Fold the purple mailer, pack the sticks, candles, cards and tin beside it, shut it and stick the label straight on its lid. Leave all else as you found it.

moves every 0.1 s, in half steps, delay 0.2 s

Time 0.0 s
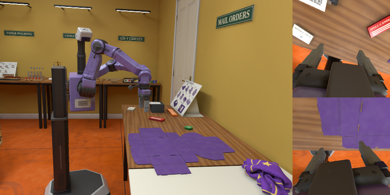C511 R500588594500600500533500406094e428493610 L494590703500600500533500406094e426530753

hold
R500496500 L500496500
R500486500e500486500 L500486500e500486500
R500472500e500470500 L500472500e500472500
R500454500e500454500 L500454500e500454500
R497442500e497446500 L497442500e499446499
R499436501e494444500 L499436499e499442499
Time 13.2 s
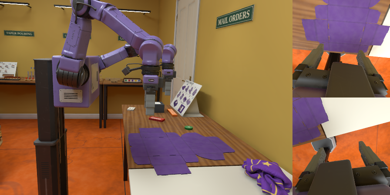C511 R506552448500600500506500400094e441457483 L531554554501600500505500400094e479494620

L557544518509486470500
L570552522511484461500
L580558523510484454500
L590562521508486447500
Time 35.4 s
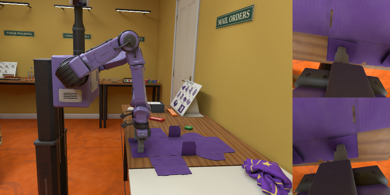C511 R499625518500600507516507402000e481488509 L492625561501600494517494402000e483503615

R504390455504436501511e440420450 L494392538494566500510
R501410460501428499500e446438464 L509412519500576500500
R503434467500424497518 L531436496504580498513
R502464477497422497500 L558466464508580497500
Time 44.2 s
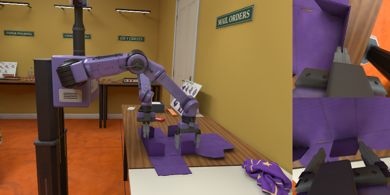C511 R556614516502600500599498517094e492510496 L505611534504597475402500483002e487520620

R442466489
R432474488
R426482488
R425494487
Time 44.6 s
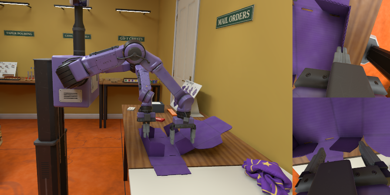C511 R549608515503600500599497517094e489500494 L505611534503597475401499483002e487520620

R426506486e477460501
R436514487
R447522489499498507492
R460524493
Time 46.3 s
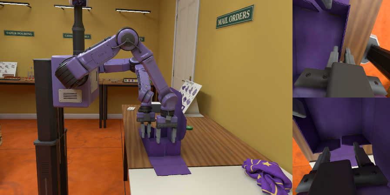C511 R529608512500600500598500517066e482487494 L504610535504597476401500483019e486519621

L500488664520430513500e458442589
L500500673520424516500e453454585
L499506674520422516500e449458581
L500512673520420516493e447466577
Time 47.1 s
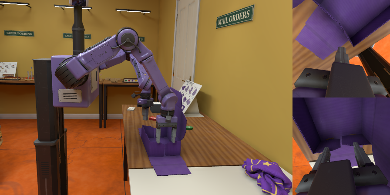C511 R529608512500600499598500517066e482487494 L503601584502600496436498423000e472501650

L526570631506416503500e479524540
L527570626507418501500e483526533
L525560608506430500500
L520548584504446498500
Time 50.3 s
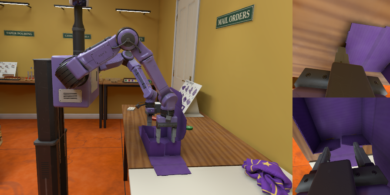C511 R529608512500600499598500518066e482487494 L511622620501600493517493402000e465510664

L518408434484500496500e483472503
L510462471486500498500
L501522520487500499500
R503520500 L492564553
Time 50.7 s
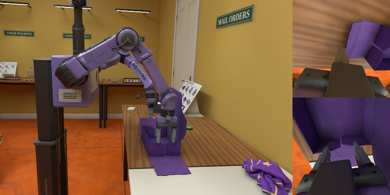C511 R529608512500600499598500518066e482487494 L512605612503598482517481403000e459506668

L493572557
L496568545
L497562535e495534511
L498544523
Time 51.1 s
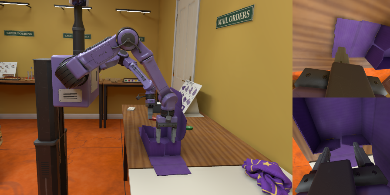C511 R529608512500600500598500518066e482487494 L511611616504597476517476404000e456510672

L502526513500500500500
hold
L506502500
hold
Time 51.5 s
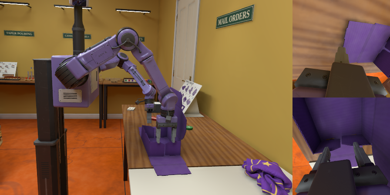C511 R529608512500600500598500518066e482487494 L510619621504597476516476404000e455515674

L504502498503500500500
L504514501516500504500
L506524503530502506500
L506534503541502509500
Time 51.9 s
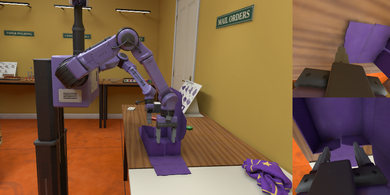C511 R529608512500600500598500518066e482487494 L511619621504597477516476404000e455515674

L506534503544502508500
L504534498533500506500e559490437
L504532496e536504462
L505524494e516512485
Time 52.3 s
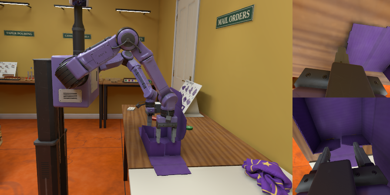C511 R529608512500600500598500518066e482487494 L511624622500600499516499401000e465511664

L504514493
L505506489
L507506484
L507496484492500500500
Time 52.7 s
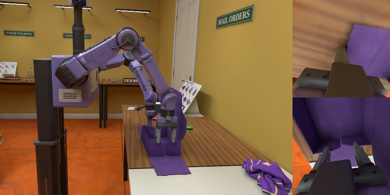C511 R529608512500600500598500518066e482487494 L511627621500600504517504401000e470511659

L508484486483500498500
L508460483474500495500
L509436478472500495500
L510414469474500495500e444482549
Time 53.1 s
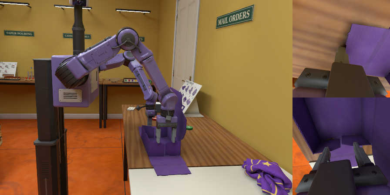C511 R529608512500600500598500518066e482487494 L511626620500600499517499401000e469511660

L511402459477500495500
L514398442481502496500
L515408437483502498500
L509460473487502499500
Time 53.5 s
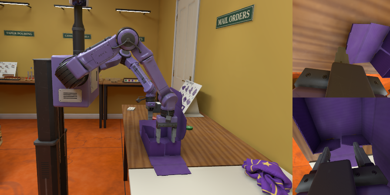C511 R529608512500600500598500518066e482487494 L512611615503599485516485403000e461508667

L501522523487500499500
R503520503 L495564553e472546536
R503520503 L495574555e483550527
R503520500 L497568544
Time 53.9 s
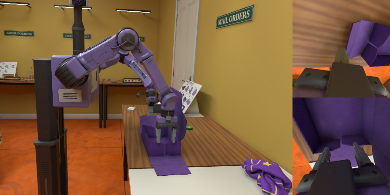C511 R529608512500600500598500517066e482487494 L512606612504597478516477404000e458506669

L498562534
L499544524
L502524513
hold
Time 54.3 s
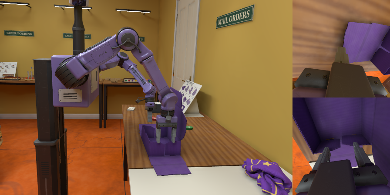C511 R529608513500600500598500518066e482487494 L511618620504597476516476404000e455514673

hold
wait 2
L507524496507500501500
L508544491514500502500
L508544486514500502500
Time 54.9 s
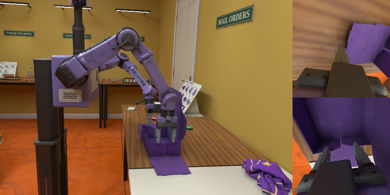C511 R529608513500600500598500518066e482487494 L511619621504597476516476404000e455515673

L508522480506500503500
L509486476492500500500e495506506
L509458470479500496500
L511432456472500495500
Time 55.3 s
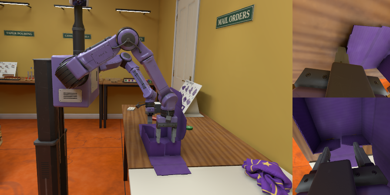C511 R529608513500600500598500518066e482486494 L512624619503598482516482403000e462514668

L514416442470500494500
L516408430479500496500
L519410424e500466492
L520416412503502503500e533454462
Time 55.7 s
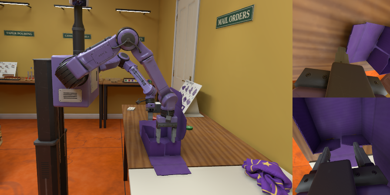C511 R529608513500600500598500518066e482487494 L512615613505595470516469406000e457514672

L521424399513502504500
L524436386523502505500
L526452379527500506500
L527470375530500506500e583446356
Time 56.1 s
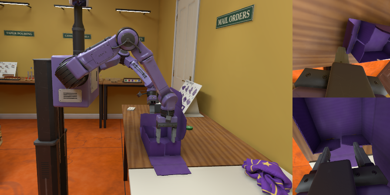C511 R529608513500600500598500518066e482487494 L515600600505595468515467407000e460507668

L527490375533500506500e577466345
L526516376533500506500e572494338
L524542383528500505500
L521566413521500498500
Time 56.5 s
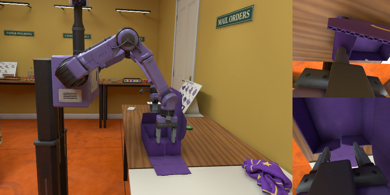C511 R529608513500600500598500518066e482487494 L518593580502599485516485402000e473497645

L519584444515500490500
L522588471515500478500
L528584482519500471500e510520411
R503524500 L531576490523498464500e502514404
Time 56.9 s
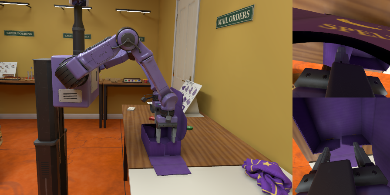C511 R529607513500600500598500518066e482486494 L521601563503600500516499401000e482500621

R503526500 L533572500524496462500
L526566519523496464500e493512417
L520558538520496470500e498520446
L510544548515496481500e502516480
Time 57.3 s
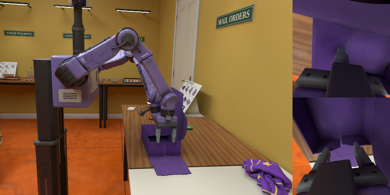C511 R529607513500600500598500517067e482487494 L525614561521597512518508402000e482503605

L503528552510498493500
L500512550
L499504545503500500500
L500500535
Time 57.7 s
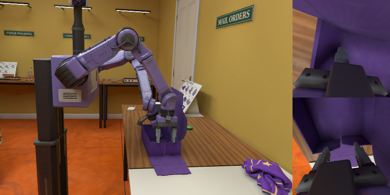C511 R529607513500600500598500517067e482487494 L526622568534592522522515404000e482505599

R503526500 L501504531
R500524500 L502514524
R500522503 L505524518
L503530511
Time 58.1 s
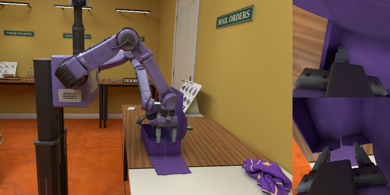C511 R530607513500600501599500517067e482487494 L525622572534591521522514403000e482503601

R500520503 L503536508
R500518503
L502530513
Le507522504
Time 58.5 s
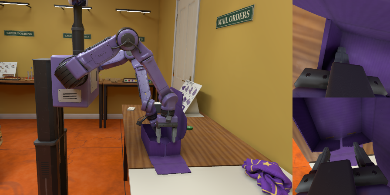C511 R530607513500600501599500517067e482487494 L525623573535591522522515404000e482504600

R499518501 L505526510
hold
hold
R499518507
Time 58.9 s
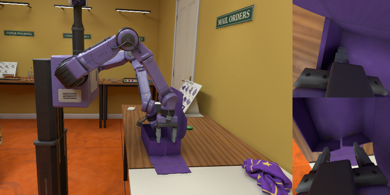C511 R530607513500600500598500517067e482487494 L525624573534591523522516404000e483505601

R498518511 L504522507
R496518516 L506510503499498501500
R496520519 L507498496
R498522514 L508494494
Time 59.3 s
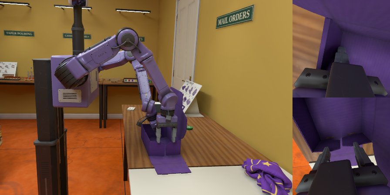C511 R529607513501600500598499518066e482487495 L525624573534591523522517404000e483505601

R497524509 L508492497
R499528504 L504494504
R499530501 L500496514
L499496524
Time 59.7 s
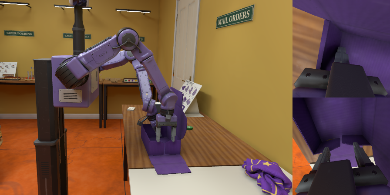C511 R529607516500600500598500518066e482487496 L526623573533592523523516404000e482505601

R499530501 L498498528
L500496530
L501500528
L503500520
